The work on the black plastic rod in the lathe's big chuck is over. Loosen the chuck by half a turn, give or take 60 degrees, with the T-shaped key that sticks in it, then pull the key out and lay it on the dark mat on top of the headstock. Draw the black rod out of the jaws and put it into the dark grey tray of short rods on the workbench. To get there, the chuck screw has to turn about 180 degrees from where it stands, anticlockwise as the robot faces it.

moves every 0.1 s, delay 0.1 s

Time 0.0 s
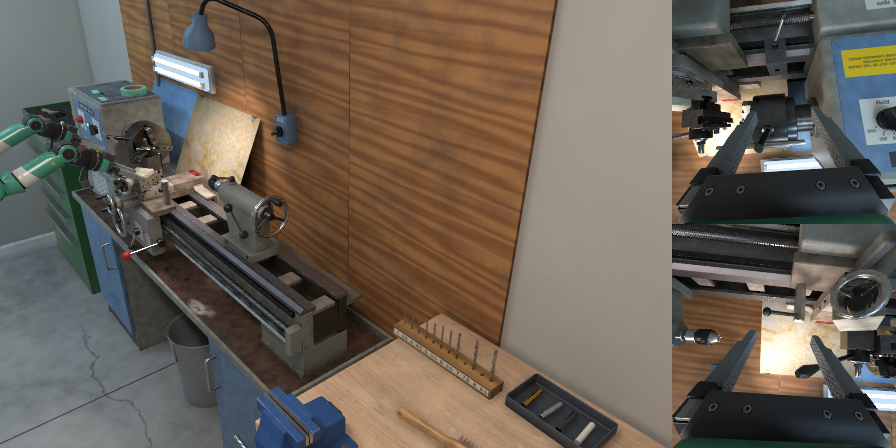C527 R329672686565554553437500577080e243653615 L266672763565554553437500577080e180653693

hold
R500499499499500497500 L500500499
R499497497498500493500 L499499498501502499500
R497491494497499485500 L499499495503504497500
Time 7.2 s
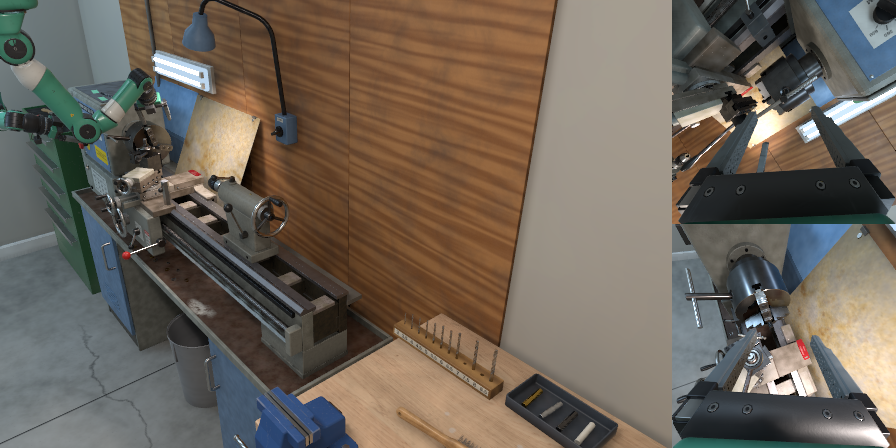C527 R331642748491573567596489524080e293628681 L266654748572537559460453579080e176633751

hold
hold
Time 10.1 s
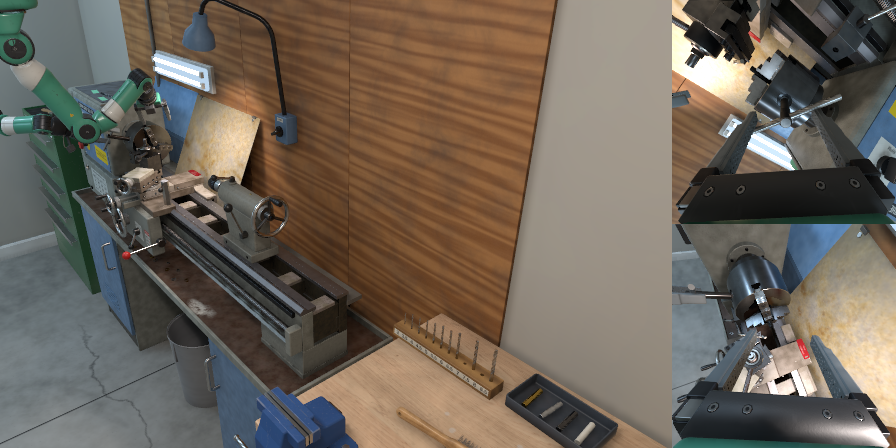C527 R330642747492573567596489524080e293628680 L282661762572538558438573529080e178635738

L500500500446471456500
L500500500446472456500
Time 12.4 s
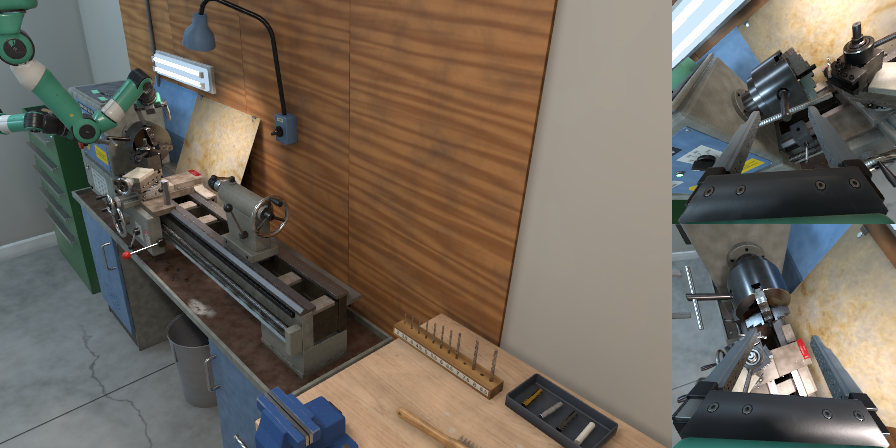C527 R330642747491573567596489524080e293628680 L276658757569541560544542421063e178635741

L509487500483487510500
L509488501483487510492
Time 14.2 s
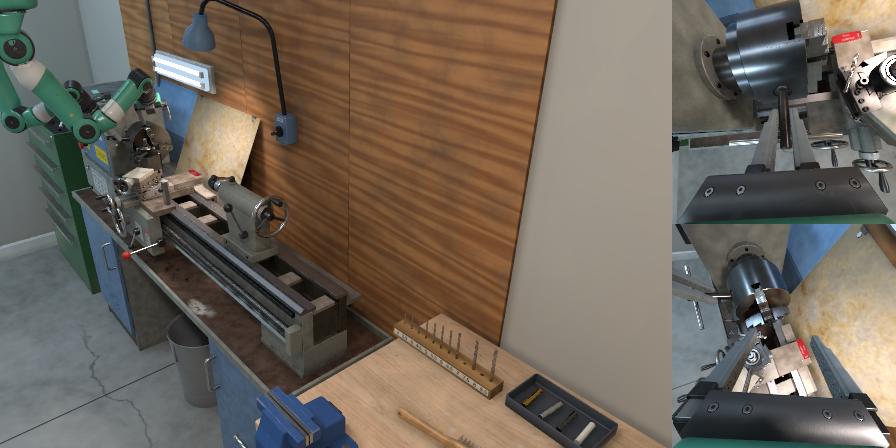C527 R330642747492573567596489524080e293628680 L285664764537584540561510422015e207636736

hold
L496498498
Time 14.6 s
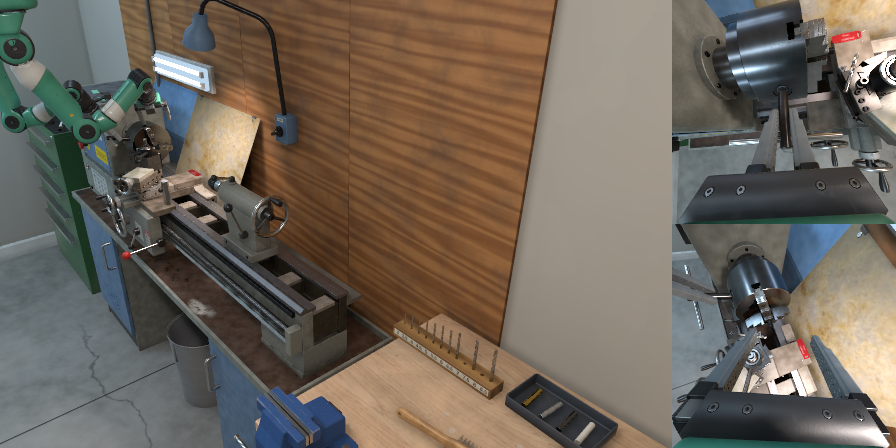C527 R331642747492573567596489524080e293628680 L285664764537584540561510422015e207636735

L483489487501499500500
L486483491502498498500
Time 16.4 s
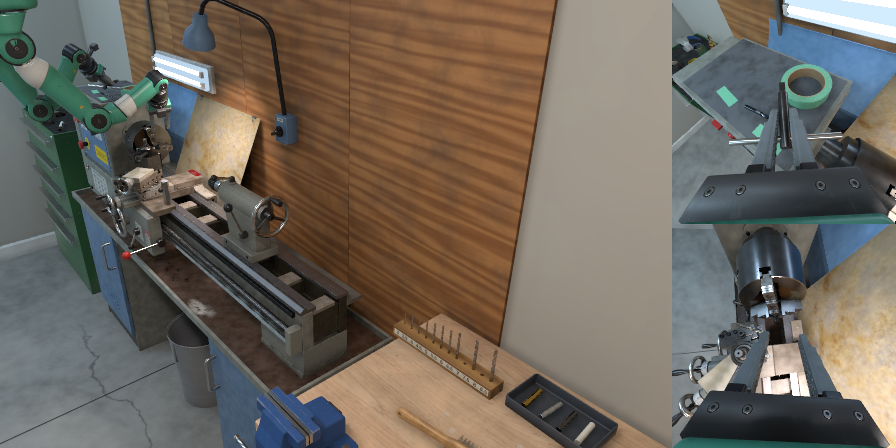C527 R330653754475583549586495551037e301620691 L263621818508562578599502489015e225628753

R490524511493487501496 L457505576497482500500
R489524511 L465509577498485499500
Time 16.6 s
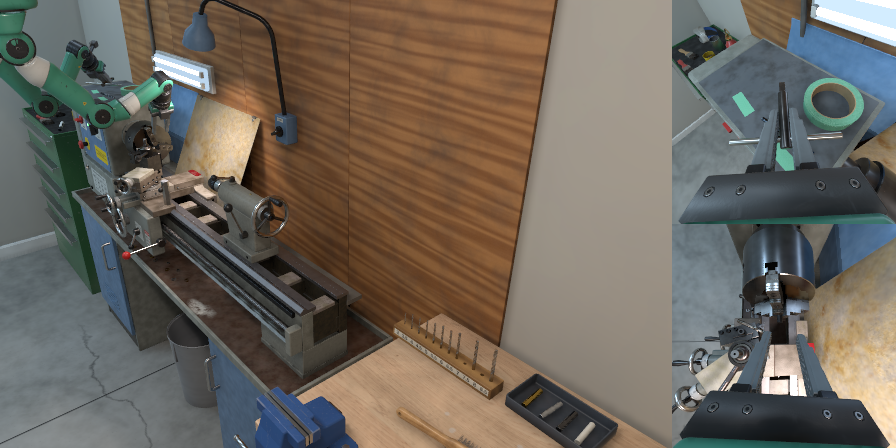C527 R329656756471585543581498559033e302618694 L256622830499563577600502499015e225626759

R490524510498495500497 L473512574499488498500
R491522509 L481513567500491498500
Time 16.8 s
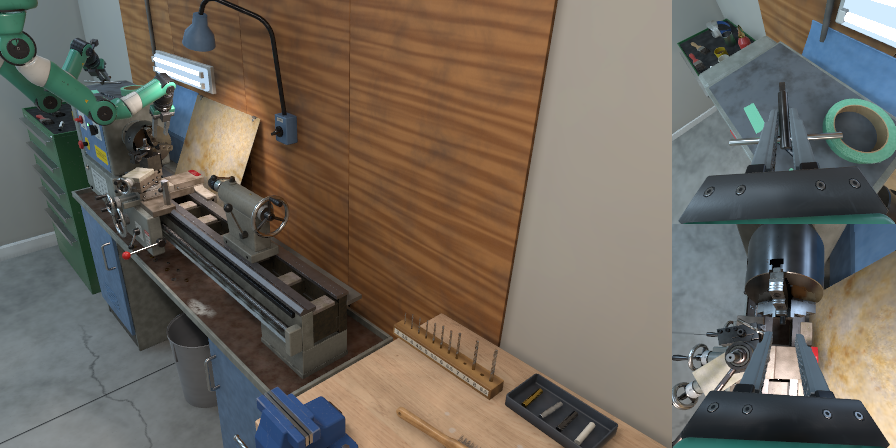C527 R327660757468586539578500562030e302617696 L251623842493564576600502508015e224623766

R493519508 L486513557500493499500
R495514506 L491510544500495499500
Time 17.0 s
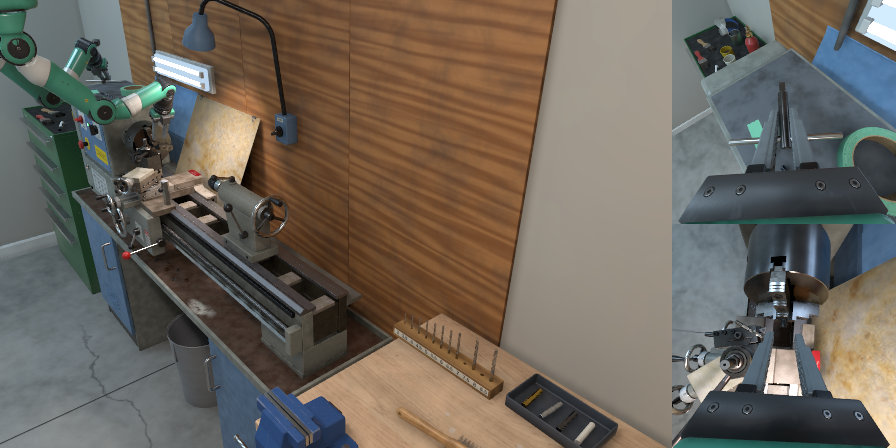C527 R326663758468586539577500563030e302617696 L248624850490564576599501512015e224622768

R496510505 L495508531
L497505518
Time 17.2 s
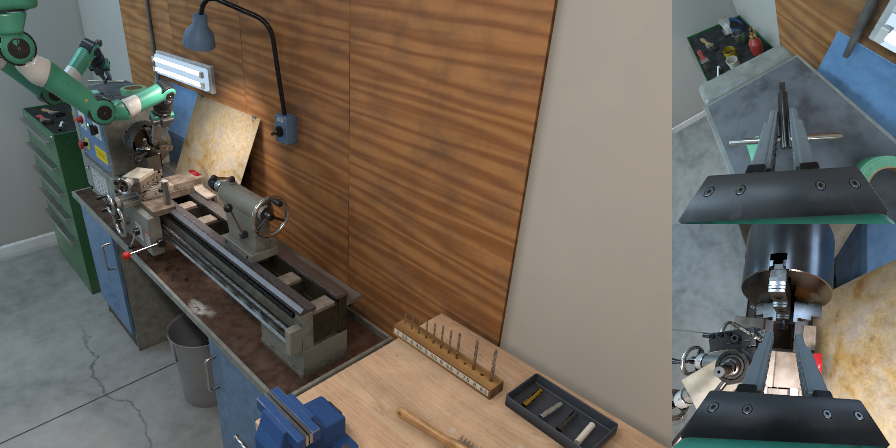C527 R325666760468586539577500564030e301618696 L246626859487564575599501516015e224619773

hold
hold
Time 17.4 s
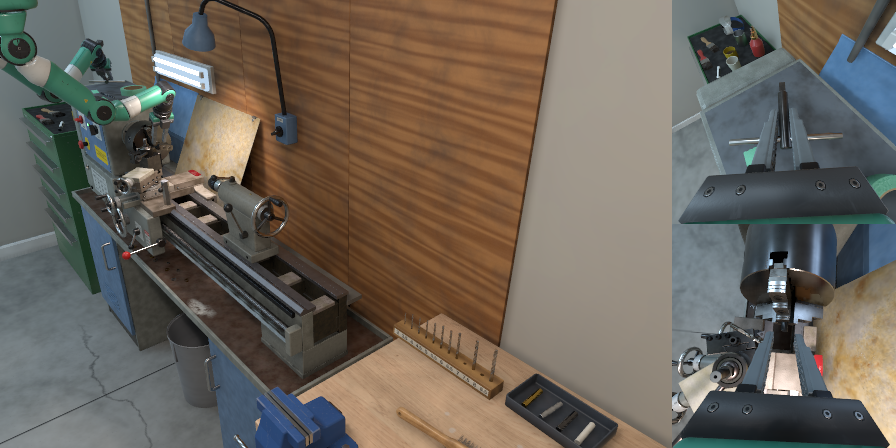C527 R324667760468586539577500564030e301618696 L246627862487564575599500516015e224618774

hold
R500500500
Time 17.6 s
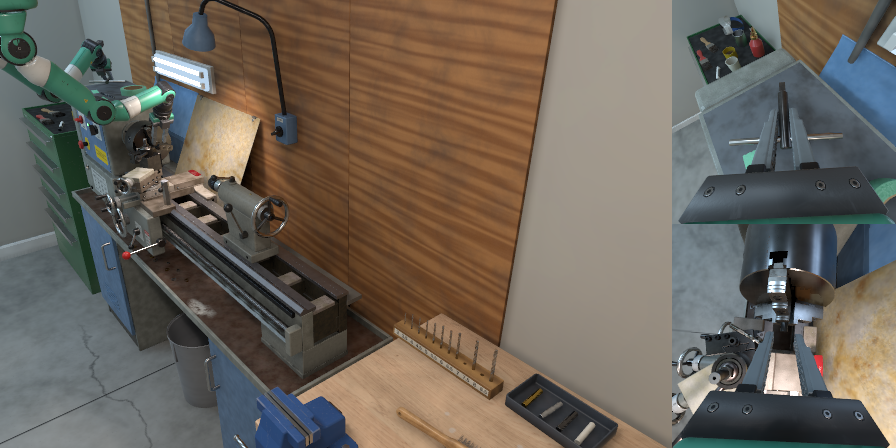C527 R324667760468586539577500564030e301618696 L246627862487564575599500516015e224618774

hold
R500501500
R499503501 L501502500
R498506503 L501504500
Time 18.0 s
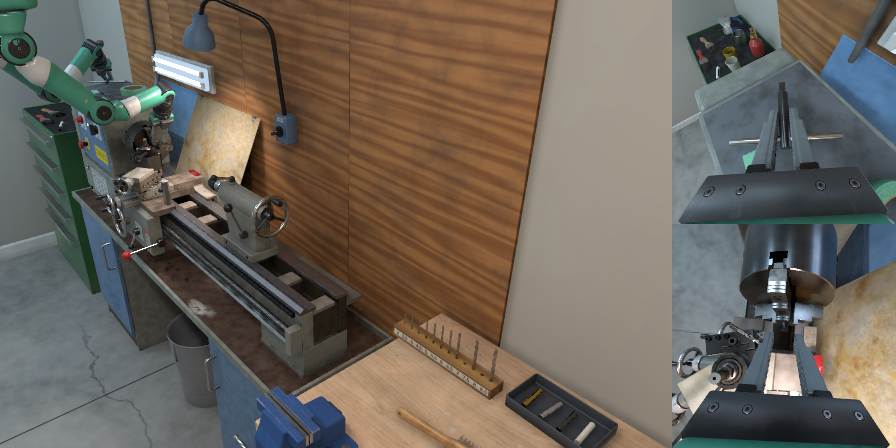C527 R324667760468586539577500563030e301618696 L246627862487565575599500516015e224618774

R496511505 L501507500
R495515507499501499500 L500509500
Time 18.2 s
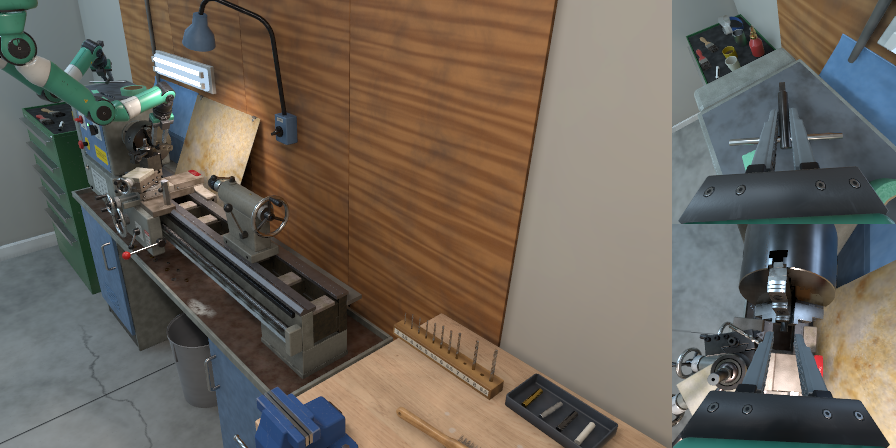C527 R324668761468586539577500563030e300618697 L246628862487565575599500516015e223619774

R494518508 L500511500
R493518508 L500512500
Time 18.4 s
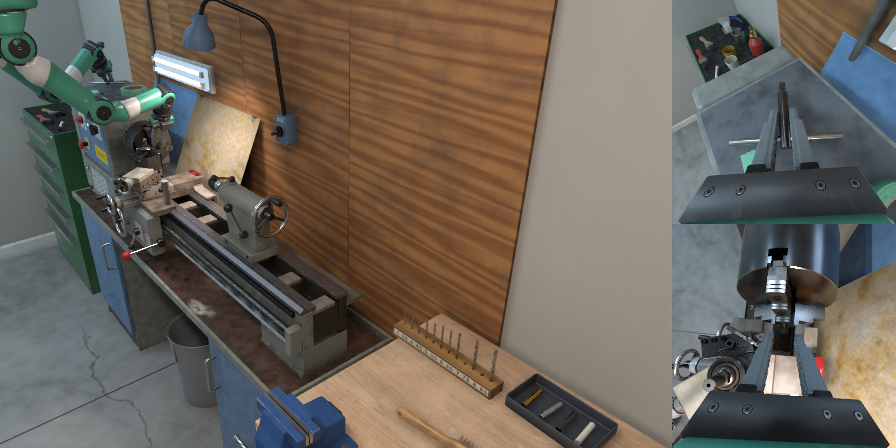C527 R323670762468587539577500563030e300618697 L246630862487565575599500516015e223619774

R494516507 L500511500
R496513505 L500509500
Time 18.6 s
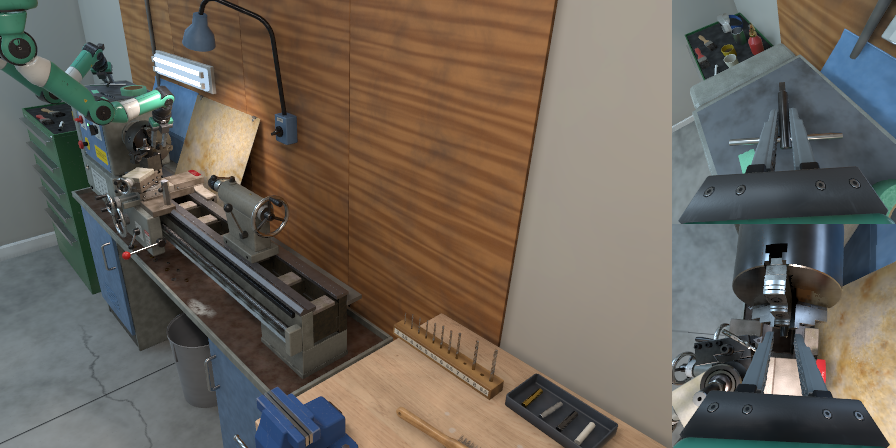C527 R322673763469587538578500563030e299618698 L246631862487565575599500516015e223620773

R497508504
R499504502500500500470 L500503500501500499517
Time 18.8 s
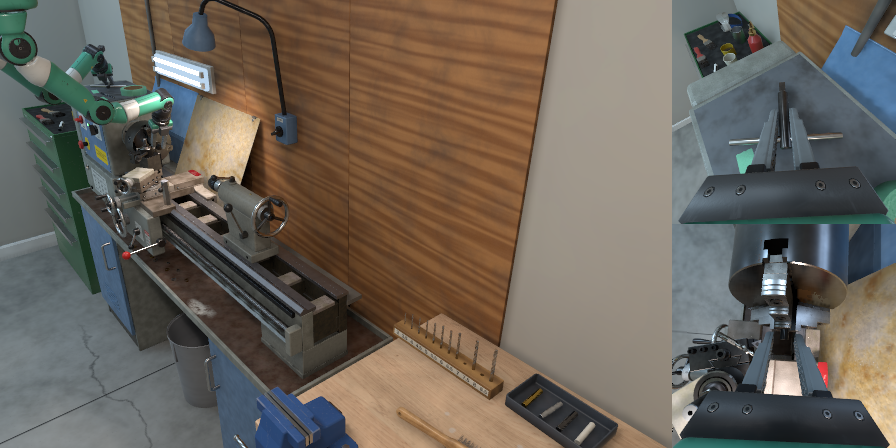C527 R322675764469587538578500563030e299618698 L246633862487565575599500516015e222620773

hold
L500501500500500500500
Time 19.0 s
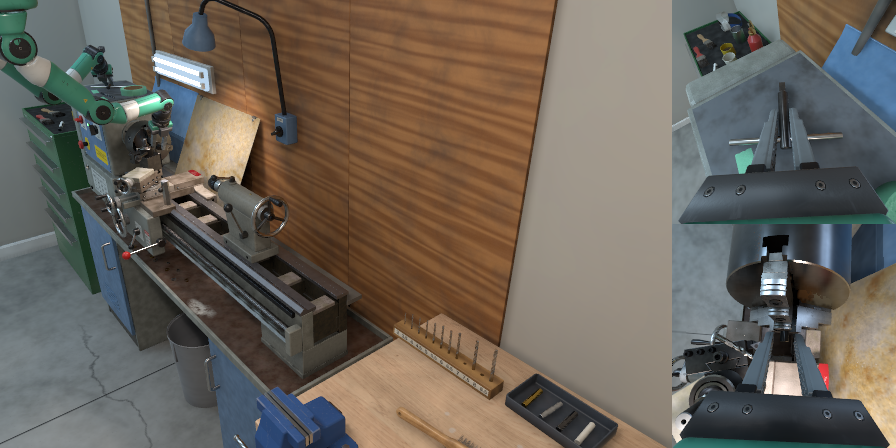C527 R321676764469587538578500563022e299618698 L246633862488564576599500516022e222621772

hold
hold
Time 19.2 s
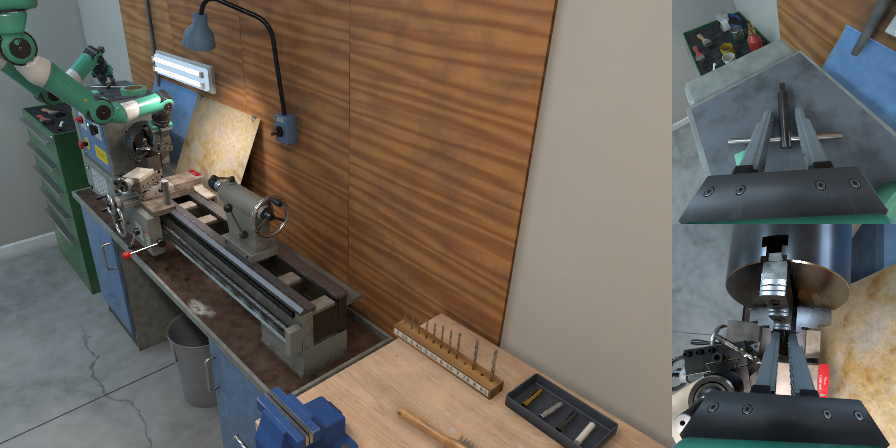C527 R321676764469587538578500563011e299618698 L246634862488564576599500516032e222620772

L500500500500500500500
hold
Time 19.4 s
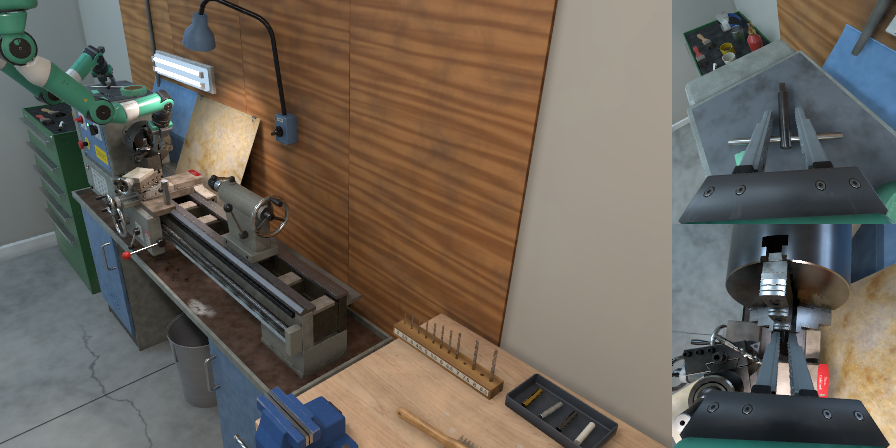C527 R321676764469587538578500563011e299618698 L246634862488564576599500516032e222620772

hold
R504500495 L500496499
R509500489 L500492498500500500503
R515500482 L501484497
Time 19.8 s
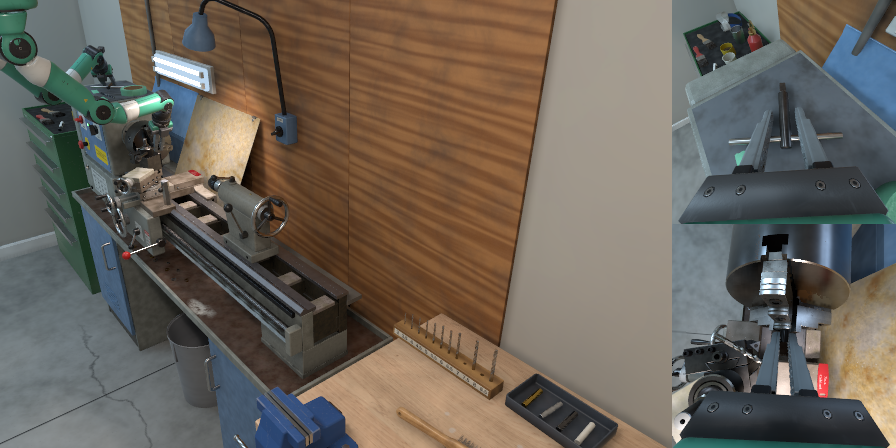C527 R322676763469587538578500563011e299618698 L246633862488564576599500516032e222620772

R519500476 L501478495
R522500473 L500473493
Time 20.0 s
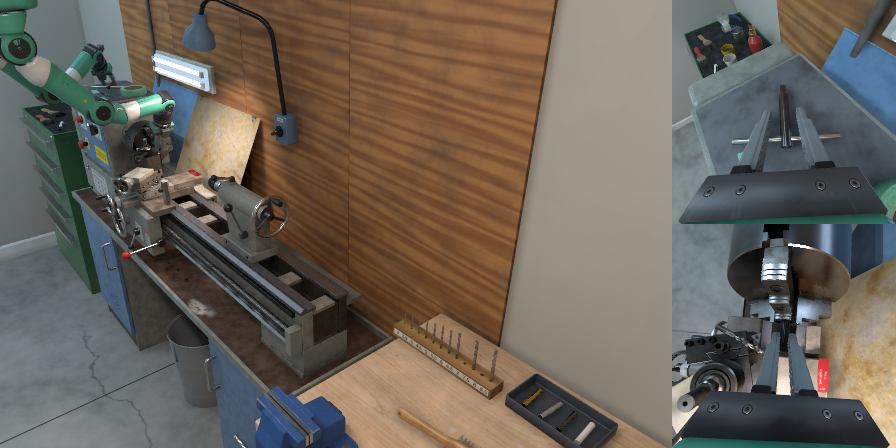C527 R325676760469587538578500563011e300618696 L246630861488564576599500516035e223620773

R523499473 L497471490500500500504
R523491477502501498500 L491475484500501499500
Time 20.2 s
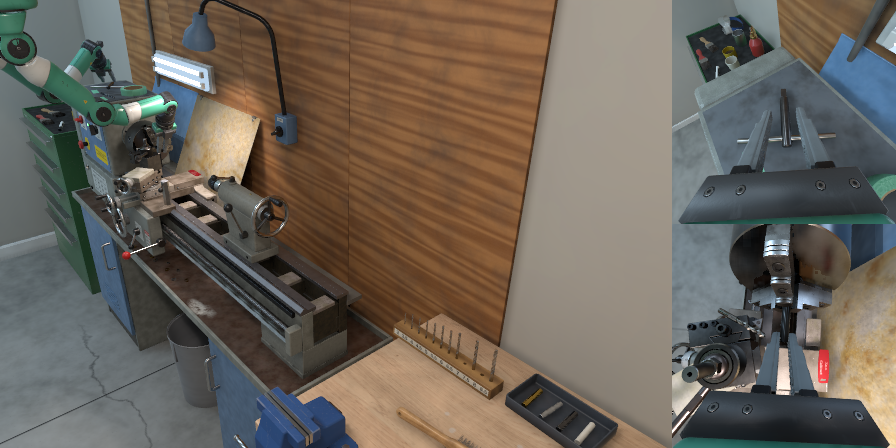C527 R328676755469587539578500563011e302618694 L246625860488564576599500516039e224619774

R523479483504503497500 L485482479500503499503
R522460489508506494500 L479491473500504499500
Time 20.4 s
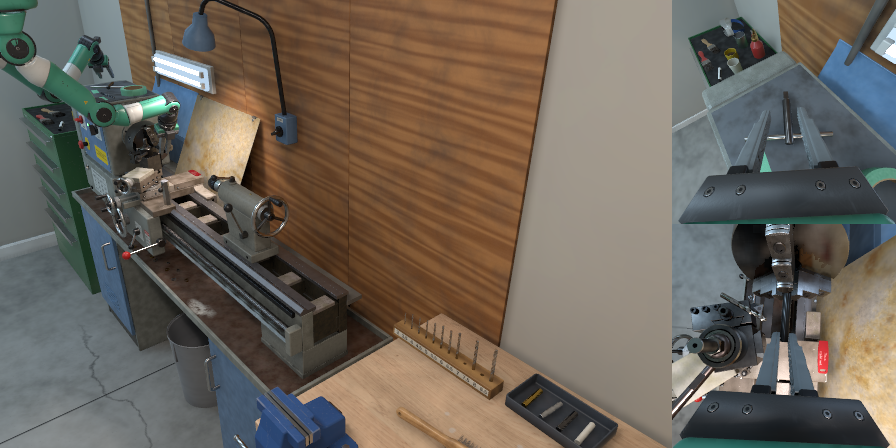C527 R332674752470587540578498562011e303619692 L244622857489564576599499515042e223619773

R520445491511510492500 L475497470500504499503
R521436482512516491500 L473500467500504499500
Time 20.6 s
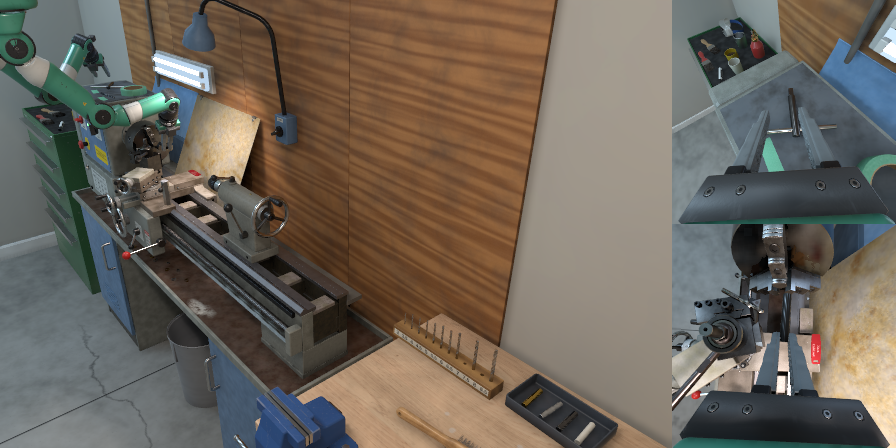C527 R336666751476585546581492558011e302620689 L241621853491564576599498512045e221622771

R523436468511523492500 L473501467501505499500
R529449451508533496500 L475500469501505500500
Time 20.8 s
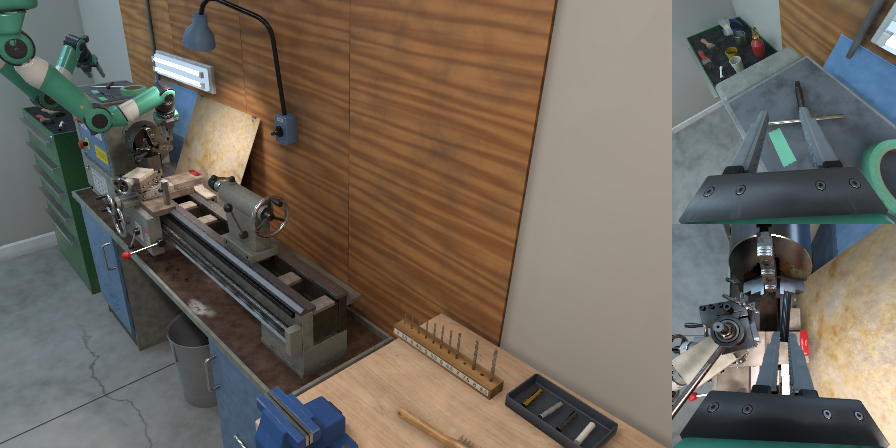C527 R339656747485583553586484549011e301623685 L236621848494564577599498510045e217625768

R534466438505540501500 L478500472501504500503
R536481429503546505500 L484499478500503500500
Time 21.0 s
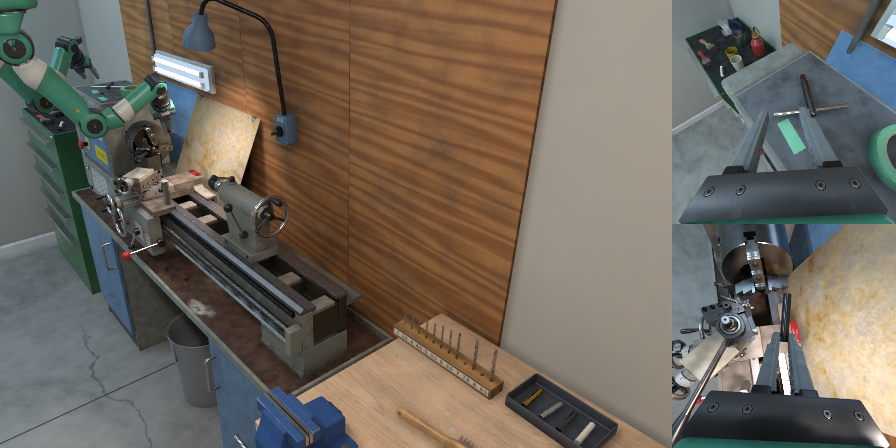C527 R344649739497581558593482531011e299626680 L233621843496563577600497507048e214628764

R536489424503548507500 L488500484500502500500
R531492422503549508500 L493500491
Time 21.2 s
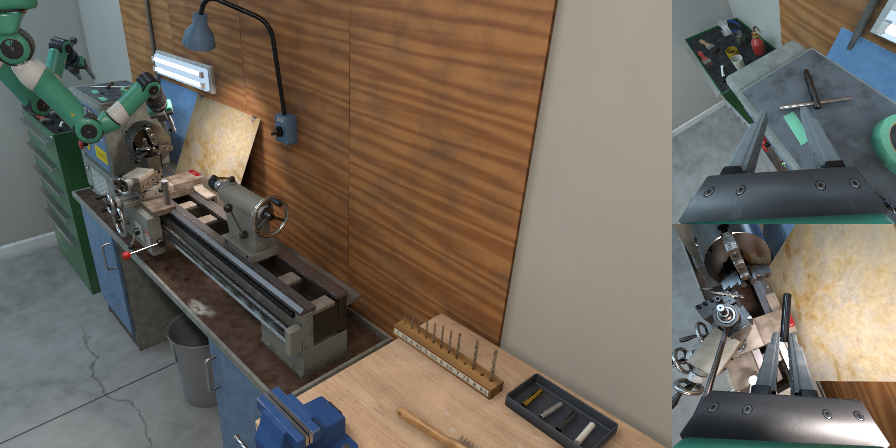C527 R350647727509581559599485506011e297628674 L231621840497563577600497506048e213629763

R526493420505549508500
R520493419506550508500 L499500498
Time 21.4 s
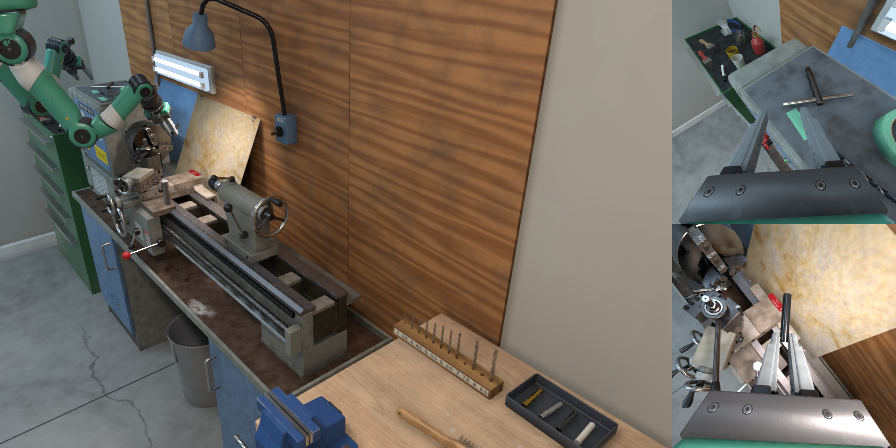C527 R354646715520580557597489480011e294630669 L230621839498563577600497505048e212629762

R514492419507550508500
R508491419508550507500
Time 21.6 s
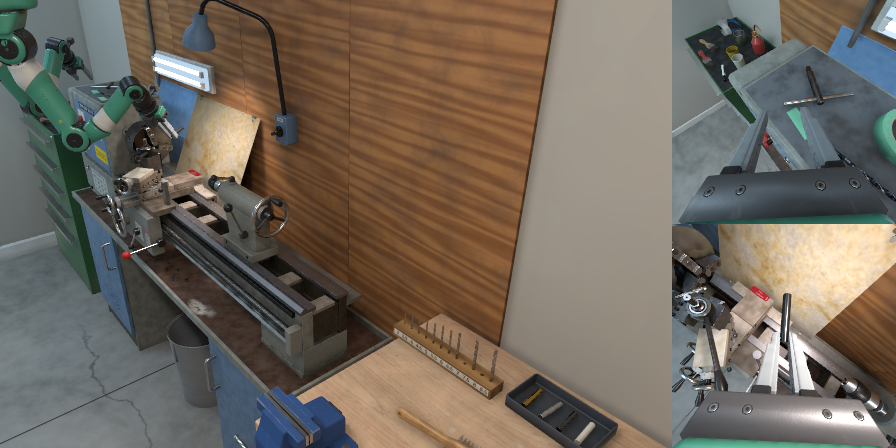C527 R357644703532579553589494455011e291632665 L230621839498563577600497505048e212629762

R503490421509549507500
R497490422510549506500
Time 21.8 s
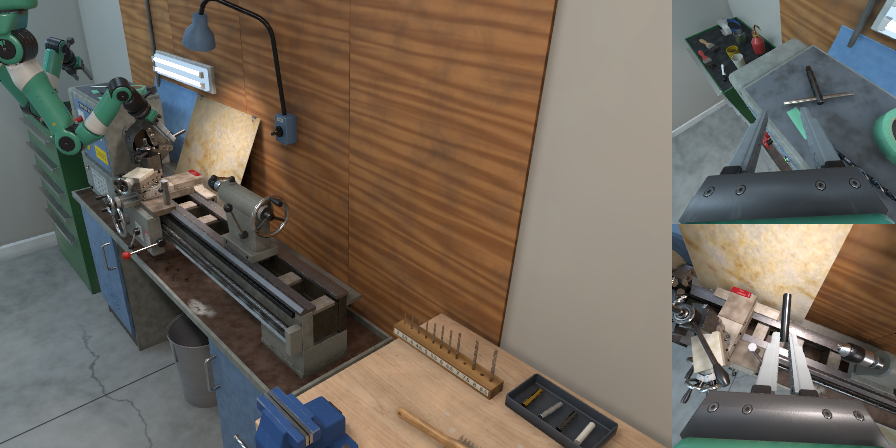C527 R358643690542578547575500434011e287633662 L230621839498564577600497505048e212629762

R492489425511548505500
R488489433511544503500
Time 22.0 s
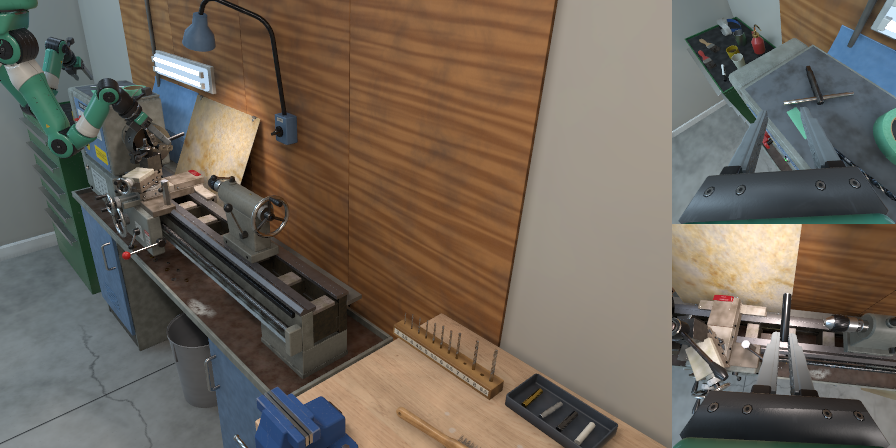C527 R357642681549577541561505421011e285634661 L230621839497564577600497505048e212629762

R487490443510538502500
R488492457508529501500
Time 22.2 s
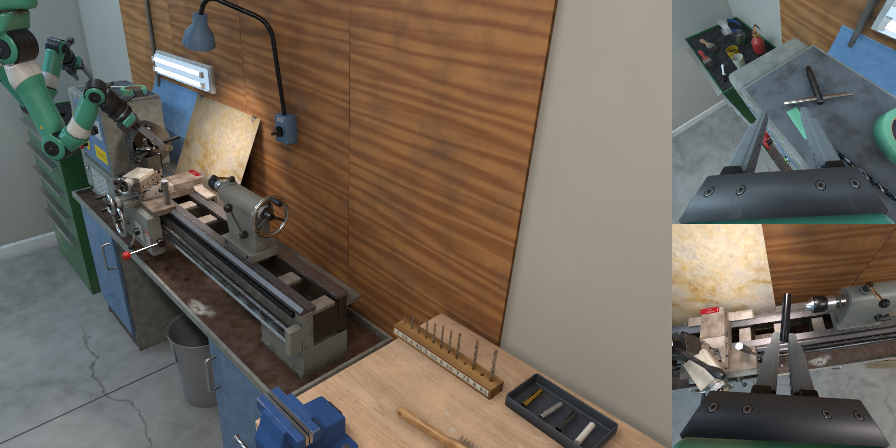C527 R355639669558575532536512407011e279635659 L230621839497564577600498505048e212629762

R491495469506522501500
R494497482
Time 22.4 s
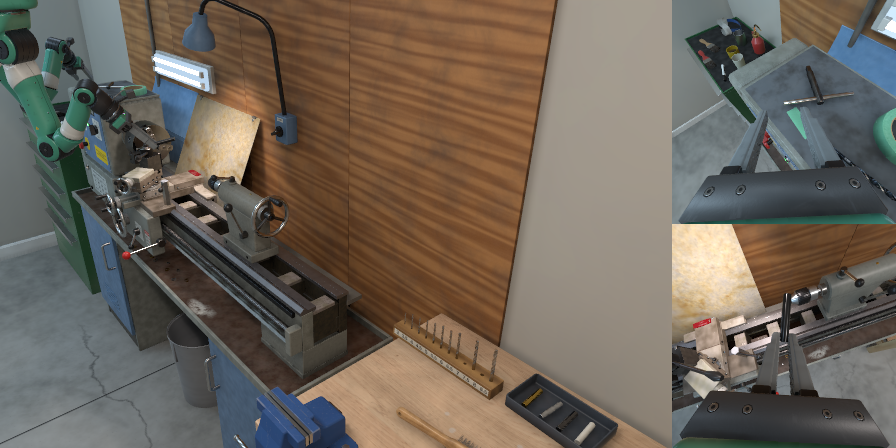C527 R353638663561574527523516404011e277636658 L230621839497563577600497505048e212629762

hold
hold
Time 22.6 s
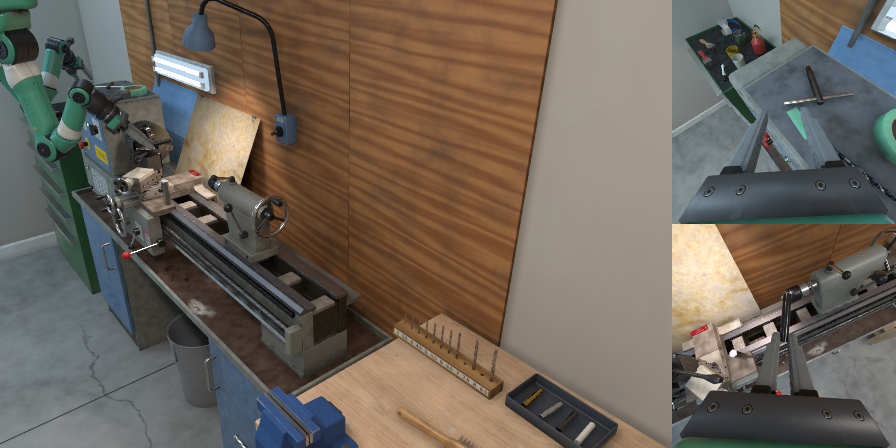C527 R352638661562574525518517403011e276636658 L230621839497563577600497505048e212629762

R500500499500501500500
hold
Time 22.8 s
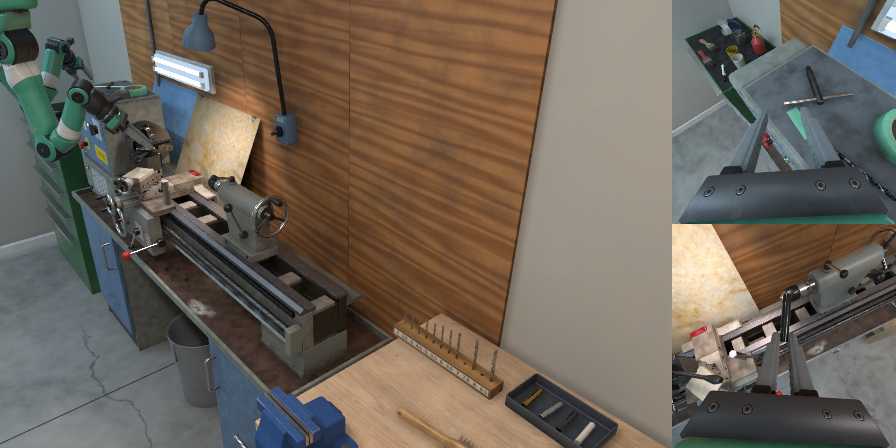C527 R352638661563574524517517403011e276636658 L230621839497563577600497505048e212629762

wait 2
B499498500
B499494501
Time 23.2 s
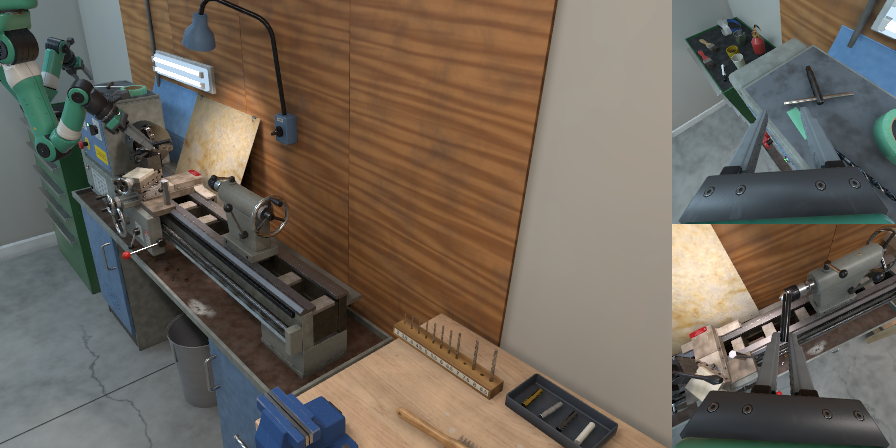C527 R352638661563574524517517403011e276636658 L230621838497563577600498505048e212629762

B499489502
B499485503
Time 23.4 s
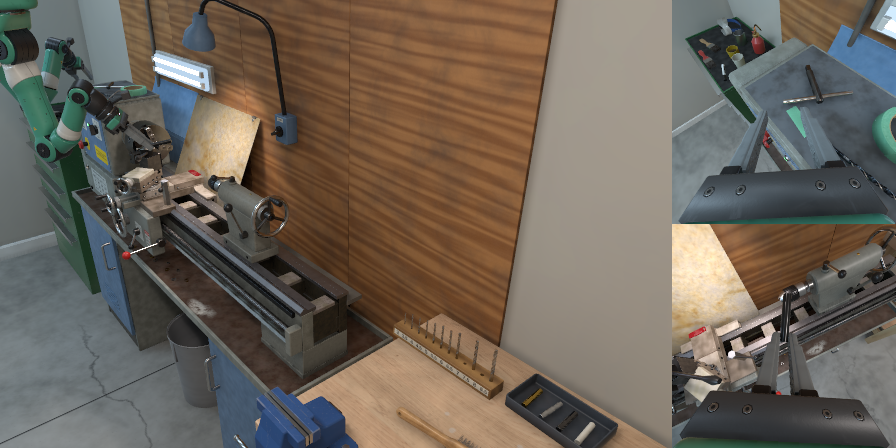C527 R354638659563574524517517403011e277636657 L230621837497563577600498506048e213629760

B498481503
B497476504
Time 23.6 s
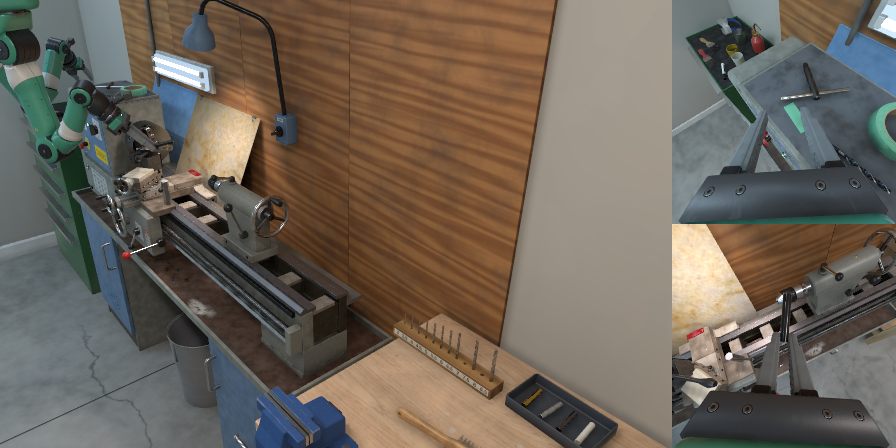C527 R356638657562574524518517403011e280636654 L232621834497563577600497506048e215629757

B497472505
B497468506
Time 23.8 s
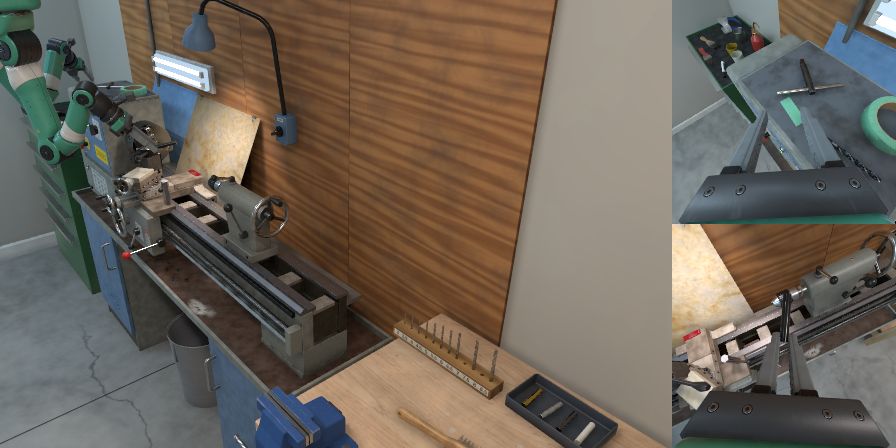C527 R360638653562574525519517403011e283636650 L235621829496563577600497507048e218629753

B496464506
B496460506
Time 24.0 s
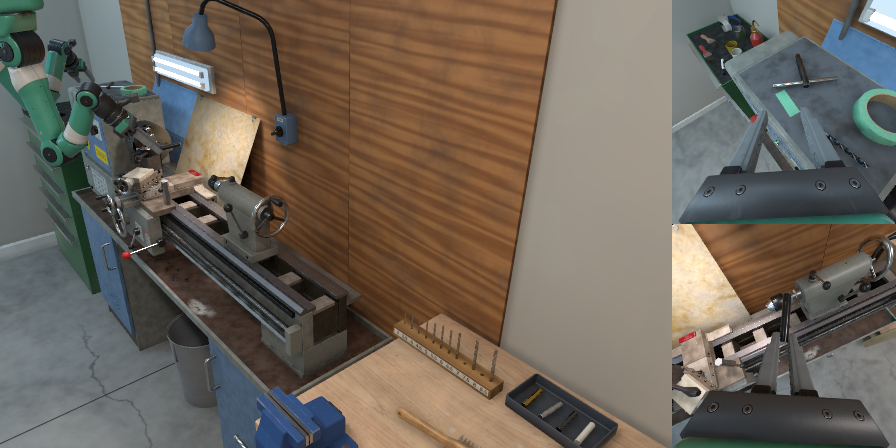C527 R365638649562574525519517403011e288636645 L238621824496563577600497508048e222629747

B496456507
B496452508
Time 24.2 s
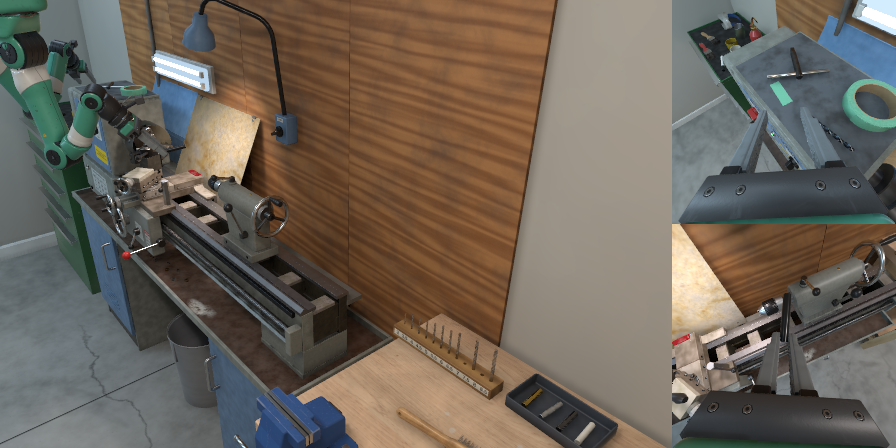C527 R371638643562574526520517404011e294636639 L242621817495563577600497508048e227629740

B495448509
B494445510
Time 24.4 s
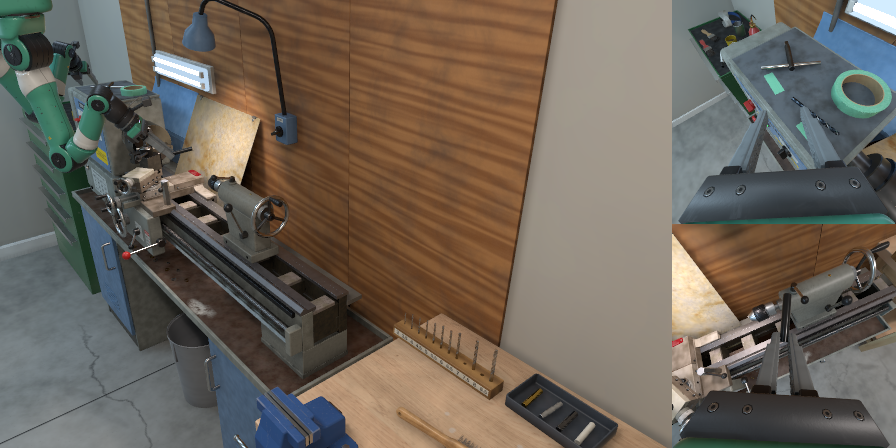C527 R378638637561574527521517404011e302636631 L247621809494563577599497510048e233629732

B494443510
B494440510
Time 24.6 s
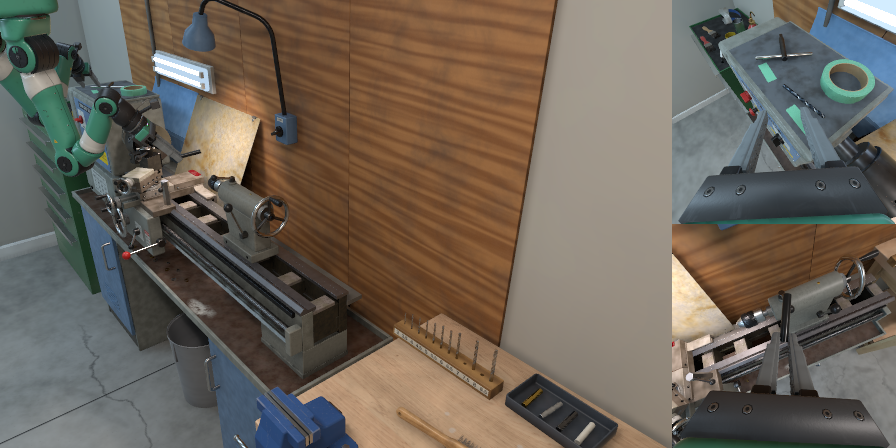C527 R384638632561574527523517404011e306636627 L252621802493563577599497511048e237629727

B494436511
B494433512
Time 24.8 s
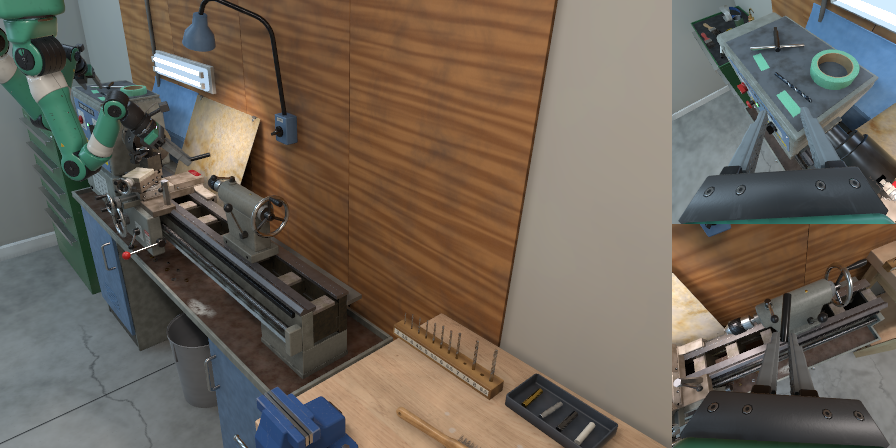C527 R393638624561574528524517404011e314636619 L258621793492563577599497512048e244629718

B493431512
B493430512
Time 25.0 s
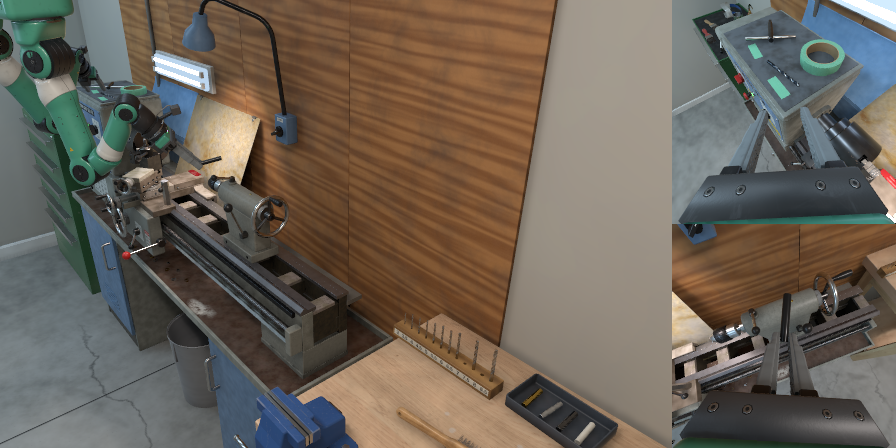C527 R405638614560574530526517405011e329636605 L267621780490563577599497514048e256629702

L500500500 B493427512
B493425513
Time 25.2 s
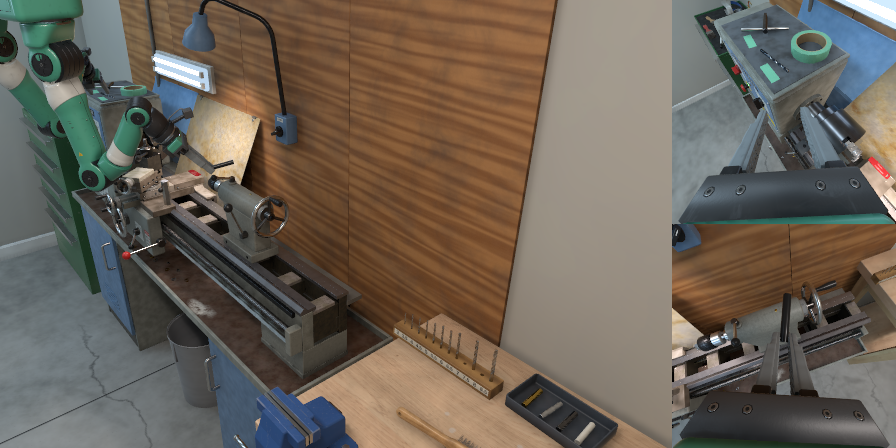C527 R416638606560574531528517405011e340636595 L275621769489563577599497516048e266629691

B493424513
B493423513
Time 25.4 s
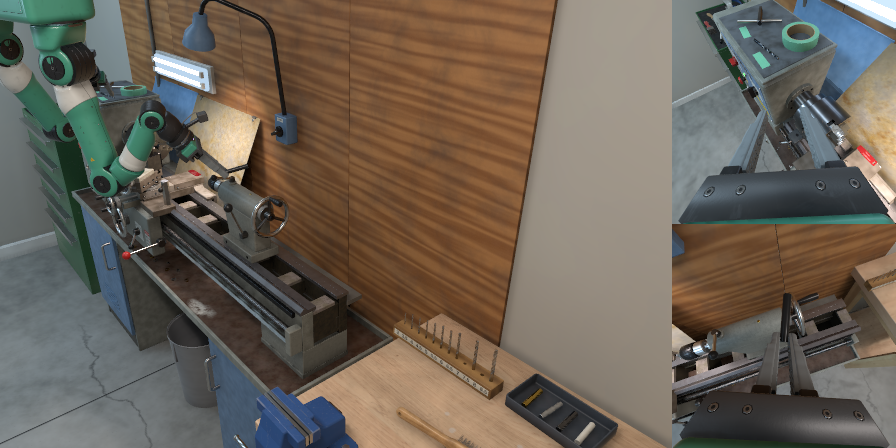C527 R427638597559574532529517406011e352636585 L283621757488564576598497518048e276629679

B492422513
B492421513
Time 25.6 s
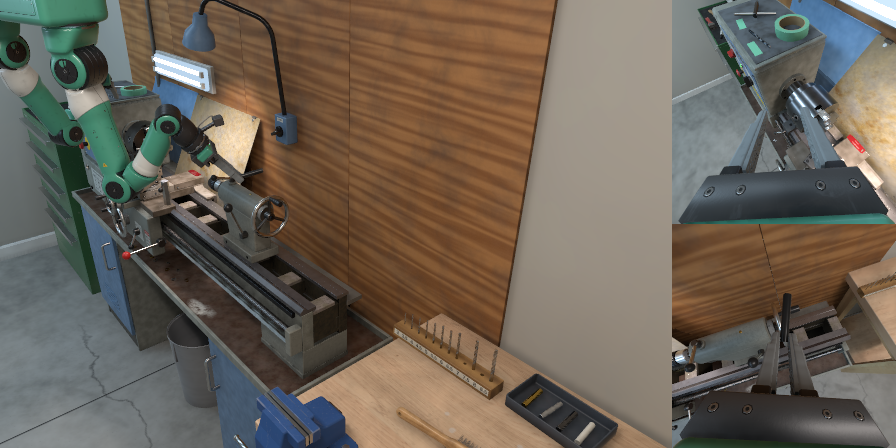C527 R439638588558574533531517406011e364636574 L292621746486563576598497520048e286629668

B492420514
B493420514
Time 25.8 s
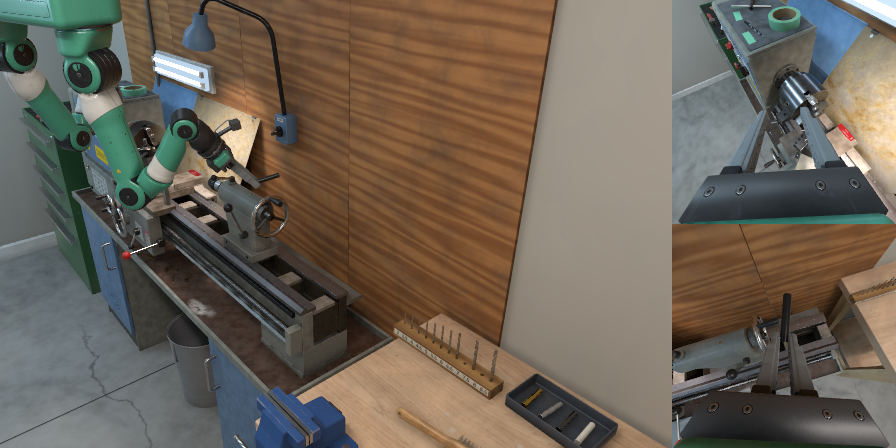C527 R452638579558574534533517407011e377636564 L301621734485563576598497522048e297629656

B493420514
B493420513
